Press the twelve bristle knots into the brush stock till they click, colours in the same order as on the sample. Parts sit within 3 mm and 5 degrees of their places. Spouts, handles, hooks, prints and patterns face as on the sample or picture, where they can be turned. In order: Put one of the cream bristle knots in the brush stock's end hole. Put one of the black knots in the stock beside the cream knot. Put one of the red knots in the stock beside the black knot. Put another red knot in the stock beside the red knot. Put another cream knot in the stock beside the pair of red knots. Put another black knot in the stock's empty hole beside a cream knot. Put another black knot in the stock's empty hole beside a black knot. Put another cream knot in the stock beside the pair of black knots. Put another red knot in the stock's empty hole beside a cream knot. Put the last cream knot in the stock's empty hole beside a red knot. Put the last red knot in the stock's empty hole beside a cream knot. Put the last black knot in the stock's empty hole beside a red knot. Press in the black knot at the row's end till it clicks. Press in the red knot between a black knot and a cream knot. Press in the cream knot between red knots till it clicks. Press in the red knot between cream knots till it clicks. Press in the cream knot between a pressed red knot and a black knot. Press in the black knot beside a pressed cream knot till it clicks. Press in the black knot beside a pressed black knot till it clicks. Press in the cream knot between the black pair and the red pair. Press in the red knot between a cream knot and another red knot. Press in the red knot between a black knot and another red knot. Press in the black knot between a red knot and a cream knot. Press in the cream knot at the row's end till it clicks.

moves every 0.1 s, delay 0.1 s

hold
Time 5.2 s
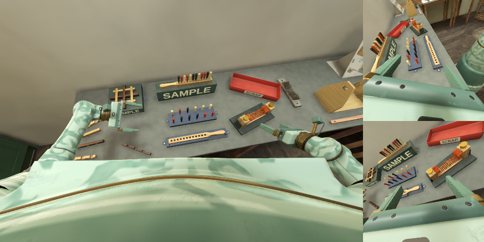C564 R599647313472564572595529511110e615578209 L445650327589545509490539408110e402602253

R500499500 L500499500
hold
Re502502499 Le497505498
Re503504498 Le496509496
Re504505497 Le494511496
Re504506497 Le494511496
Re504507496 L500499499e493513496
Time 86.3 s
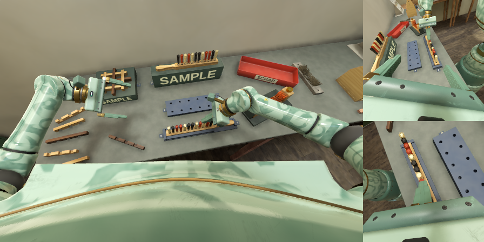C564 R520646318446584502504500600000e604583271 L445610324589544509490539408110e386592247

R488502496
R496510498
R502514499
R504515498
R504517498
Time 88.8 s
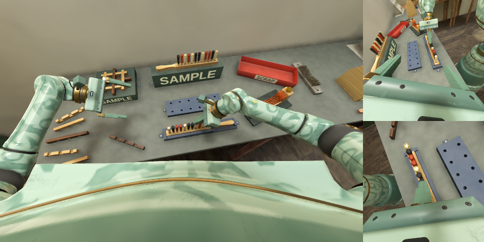C563 R511646317445583503504499600000e599585274 L445610324589544509490539408110e386592248

R483493497
R487502496500500500500
R496510498
R501515499
R504516498
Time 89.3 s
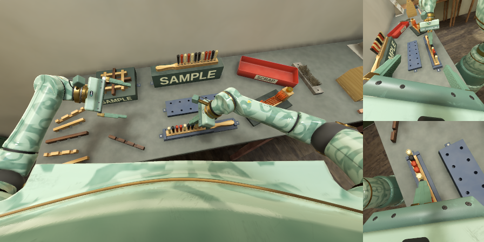C564 R506646316446584502504500600000e596587276 L445610324589544509490539408110e386592248

R505518497
R505520498
R504520498
hold
hold
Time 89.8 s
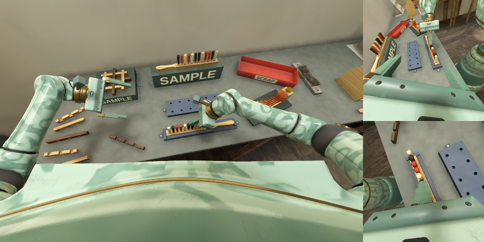C563 R506646316444583503503499600000e596587275 L445610324589544509490539409110e386592248

R502507499
R499496499
R489493499
R483493497
R488503496
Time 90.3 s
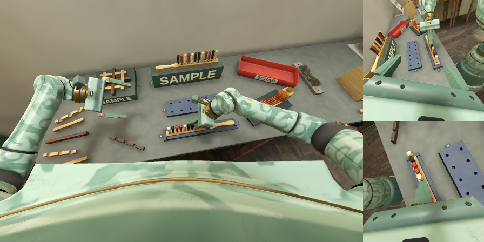C564 R504645315446584502504500600000e595586275 L445610324589544509490539408110e385592247

R497510498
R502514499
R504516499500500500500
R505518498
R505520498
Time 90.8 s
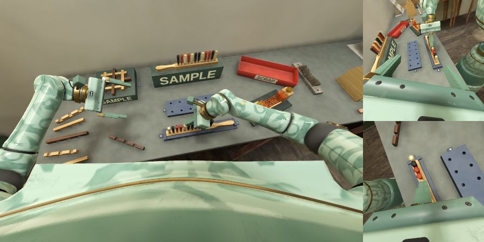C563 R501646315444583503503499600000e593588277 L445610324589544509490539408110e385592248

hold
hold
hold
R502507499
R499496499
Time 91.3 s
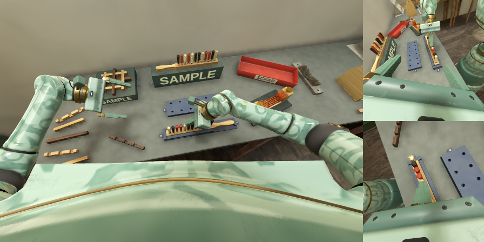C563 R501646315443582503503499600000e593588276 L445610324589544509490539408110e386592248

R490493499
R484493498
R487502497
R496511498500500500500
R502515499
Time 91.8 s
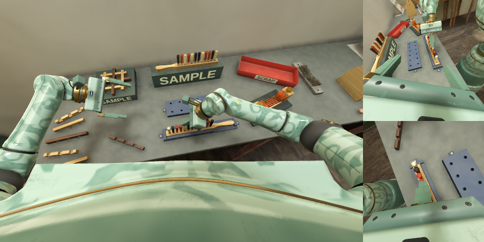C564 R497645314446584502504500600000e590589278 L445610324589544509490539408110e386592247

R505516498
R505519497
R505521498
hold
hold
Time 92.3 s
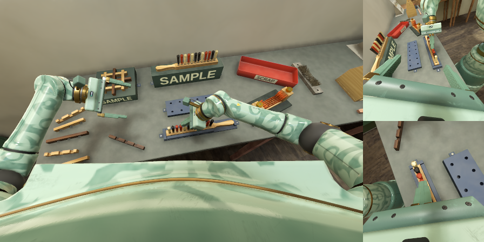C563 R497646315443582503503499600000e590589278 L445610324589544509490539409110e386592248

hold
R502508499
R499496499e496500503
R490493499
R483493497
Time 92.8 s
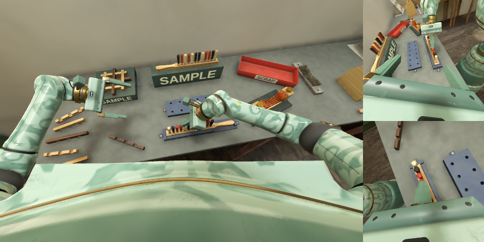C564 R497646314445583502504500600000e590589277 L445610324589544509490539408110e386592247

R488503496
R496511498
R503515500
R505517499500500500500
R505519498
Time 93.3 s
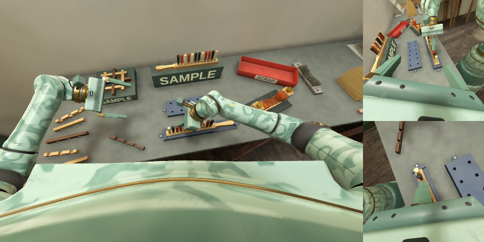C563 R492646313444583502503499600000e586591278 L445610324589544509490539408110e386592248

R505521498
R505521499
hold
hold
R502508499
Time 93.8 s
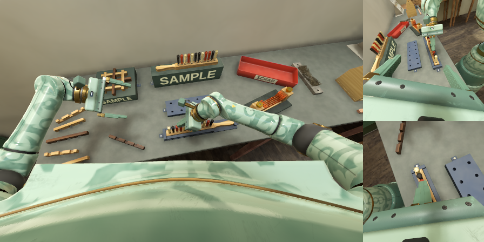C563 R492646314442582503503499600000e587591278 L445610324589544509490539408110e386592248

R499496500
R489493499
R483493498
R488503496500500500500
R497510498
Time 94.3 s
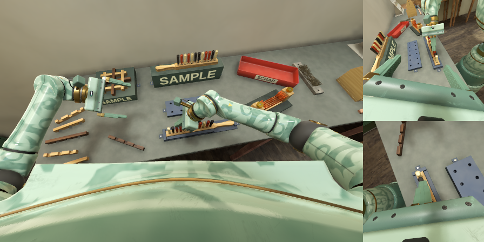C564 R488644312445583502504500600000e583591279 L445610324589544509490539408110e385592247

R502514499
R505517499
R505519498
R505521498
R505521499
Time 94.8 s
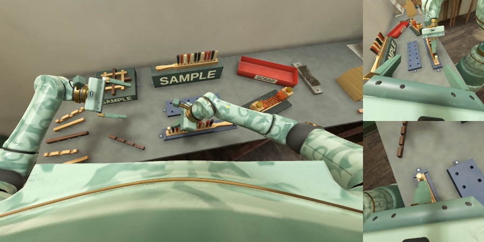C563 R487646313443582503503499600000e583592279 L445610324589544509490539409110e386592248

hold
hold
R502508499
R499496500
R489493499
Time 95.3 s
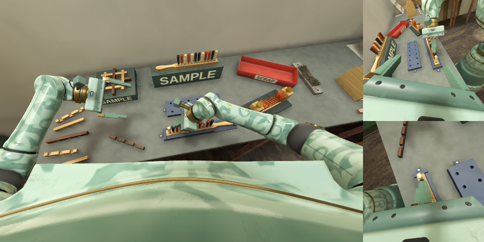C563 R488646313443582503503499600000e583592279 L445610324589544509490539408110e386592248

R483493497
R488503496
R496510498
R502515500
R505517499
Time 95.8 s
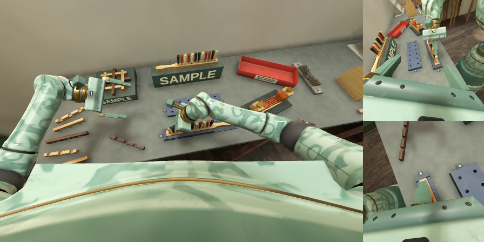C564 R482646311444583502504500600000e579592280 L445610324589544509490539408110e386592248

R506520498
R506521499
R506522499
hold
hold
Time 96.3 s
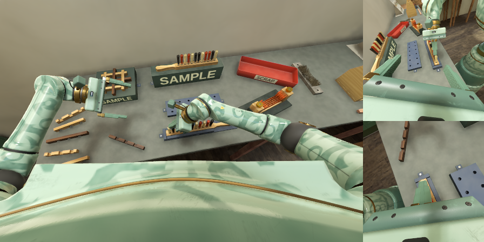C563 R482646312442581503503499600000e579593280 L445610324589544509490539408110e386592248

R502508500
R499496500
R489493499
R483493497500500500500
R488503496
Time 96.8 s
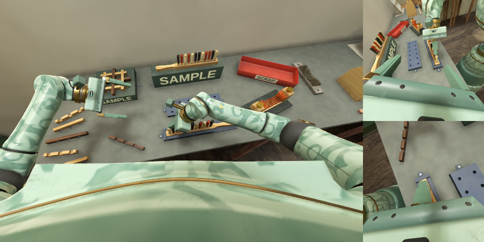C564 R481645311444583502504500600000e578592280 L445610324589544509490539408110e385592247

R497511498
R502514500
R505517499e499507492
R506520498
R507522498
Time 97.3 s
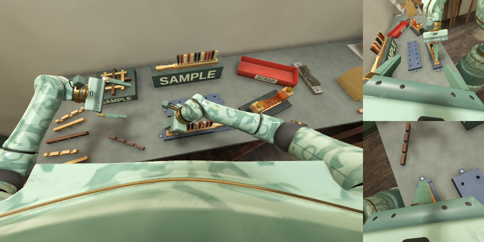C563 R477646311442581503503499600000e575594280 L445610324589544509490539408110e385592248

R506522499
hold
hold
hold
R505510499
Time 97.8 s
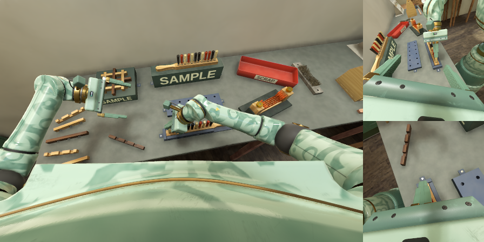C563 R478646311441580503503499600000e576594279 L445610324589544509490539408110e386592248

R507497500498501495540
R514482503499500497540
R522467506500500499540
R532465508500500499521
R537469510
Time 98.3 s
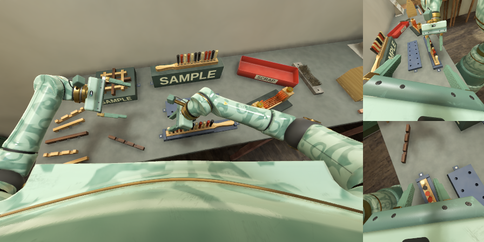C564 R485637312444582502504500600060e581591281 L445610324589544509490539408110e385592247

R540473512
R541475513
R538477511
R532480509
R523485506
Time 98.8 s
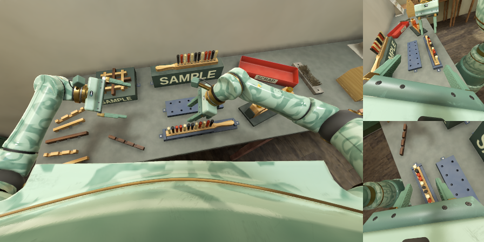C564 R505624318444583502504500600060e597580281 L445610324589544509490539408110e385592247

R515489504
R507494502
hold
R500500500
hold
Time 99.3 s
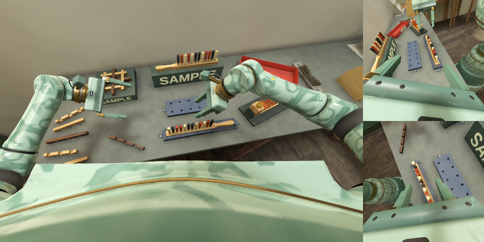C564 R510620319444583502504500600060e603576280 L445610324589544509490539408110e385592247

hold
hold
hold
hold
hold
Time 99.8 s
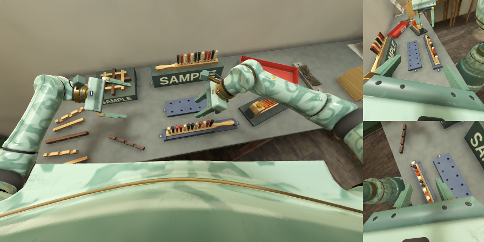C564 R510620319444583502504500600060e603576280 L445610324589544509490539408110e385592247

done
